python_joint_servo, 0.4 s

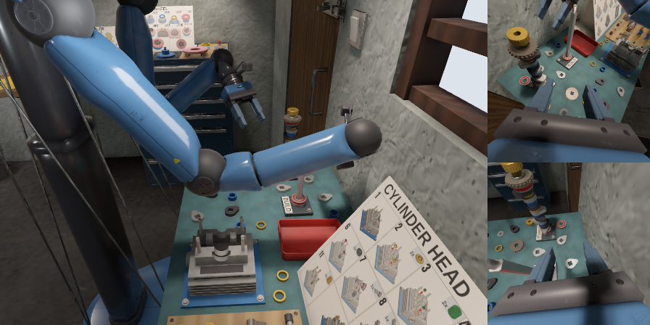R joints -2 28 81 50 -100 99, 598 -29 160, 2 76 -65, 99 6 10, 55. L joints 14 -14 141 47 -101 129, 388 127 197, 41 -64 -65, -84 -54 -1, 58. Torso joints 718. Base. Camera 365 -721 589, -1 84 -54, 100 -1 -2
right.servo_j([-0.034, 0.483, 1.419, 0.876, -1.742, 1.728])
right.gripper.move(0.055)
left.servo_j([0.243, -0.251, 2.466, 0.820, -1.763, 2.244])
left.gripper.move(0.058)
torso.move(0.718)
base.move(0.000, 0.000, 0.000)

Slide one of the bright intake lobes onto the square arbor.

right.servo_j([-0.053, 0.583, 0.968, 0.867, -1.627, 1.494])
left.servo_j([0.258, -0.245, 2.465, 0.838, -1.781, 2.247])
